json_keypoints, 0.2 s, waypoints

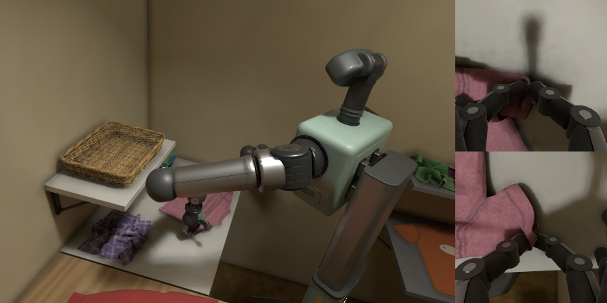R 539 -100 831, 19 12 -97, 56 -83 1, 0, tips 0 -11 144, 23 78 145, 0 5 148, -23 78 145. L 425 254 828, 9 -4 -100, 4 100 -4, 0, tips 0 6 145, 23 -89 140, 0 -12 146, -23 -78 145. Base. Camera -250 872 1833, 56 -64 -53, -69 -71 13
{"right": {"points": [516.2, -114.7, 947.5, 533.6, -92.1, 830.5, 544.8, -108.8, 830.7], "thumb": [0.0, -10.6, 143.8], "index": [23.0, 77.6, 144.9], "middle": [0.0, 5.0, 147.7], "ring": [-23.0, 77.9, 144.8]}, "left": {"points": [414.6, 258.7, 947.6, 425.5, 263.9, 827.8, 424.7, 243.9, 828.5], "thumb": [0.0, 5.6, 144.7], "index": [23.0, -89.0, 140.0], "middle": [0.0, -11.8, 146.1], "ring": [-23.0, -77.8, 144.9]}, "base": [0.0, 0.0, 0.000]}

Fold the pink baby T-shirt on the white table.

{"right": {"points": [515.3, -116.6, 947.8, 533.5, -92.6, 831.2, 544.9, -109.7, 831.3], "thumb": [0.0, 16.2, 128.2], "index": [23.0, 78.1, 144.7], "middle": [0.0, -37.5, 114.4], "ring": [-23.0, 78.7, 144.5]}, "left": {"points": [415.4, 255.0, 960.1, 426.7, 258.3, 840.3, 426.7, 237.8, 841.4], "thumb": [0.0, -21.9, 127.1], "index": [23.0, -89.5, 139.8], "middle": [0.0, 30.0, 118.5], "ring": [-23.0, -78.2, 144.7]}, "base": [0.1, 0.1, -0.001]}
